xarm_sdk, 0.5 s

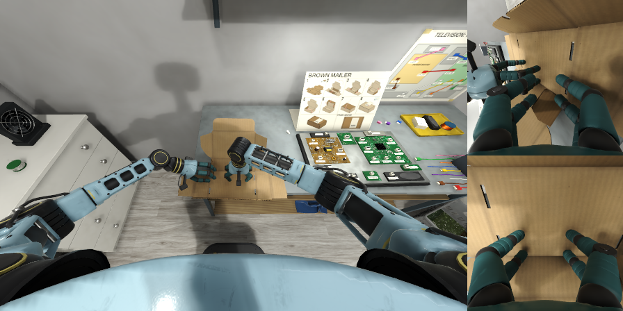R 444 -22 18, 4 0 -100, 2 100 0, 61, tips 19 -38 131, 19 39 131, -19 38 131, -19 -38 131. L 432 101 54, 5 -77 -64, 5 64 -77, 29, tips 18 24 132, 19 -22 132, -19 -22 132, -19 24 132. Base. Head 0 56. Camera 122 0 669, 56 0 -83, 0 -100 0
right.set_servo_cartesian([444.5, -22.0, 17.9, 180.0, 2.5, 178.8])
right.set_gripper_position(463)
right.move_thumb(18.7, -38.2, 130.9)
right.move_index(18.6, 38.8, 130.9)
right.move_middle(-18.6, 37.8, 131.0)
right.move_ring(-18.6, -37.9, 131.2)
left.set_servo_cartesian([431.6, 101.3, 54.1, -129.6, 3.9, -179.5])
left.set_gripper_position(222)
left.move_thumb(18.3, 23.6, 131.7)
left.move_index(18.6, -21.8, 131.7)
left.move_middle(-18.6, -21.9, 131.9)
left.move_ring(-18.6, 23.9, 131.5)
base.move(0.0, 0.0, 0.0)
head.move(-0.1, 56.1)

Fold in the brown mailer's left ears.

right.set_servo_cartesian([444.3, -22.3, 11.2, 179.6, 2.9, 178.7])
right.set_gripper_position(451)
right.move_thumb(18.6, -36.4, 131.4)
right.move_index(18.6, 38.8, 131.9)
right.move_middle(-18.6, 37.7, 131.1)
right.move_ring(-18.6, -38.0, 130.7)
left.set_servo_cartesian([408.3, 180.8, 51.9, -122.9, 0.4, -181.2])
left.set_gripper_position(456)
left.move_thumb(18.3, 38.5, 131.5)
left.move_index(18.6, -37.7, 131.3)
left.move_middle(-18.6, -38.4, 131.0)
left.move_ring(-18.6, 38.9, 130.5)
base.move(-0.1, -0.1, 0.0)
head.move(-0.3, 56.1)
